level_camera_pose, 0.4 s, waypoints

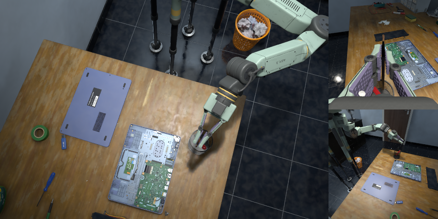R 110 845 130, -48 38 -79, -85 1 53, 6. Camera 1067, 0 97 26, 100 0 0
R528711283452538421415501553006

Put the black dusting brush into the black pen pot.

R529724286451537421415500553007
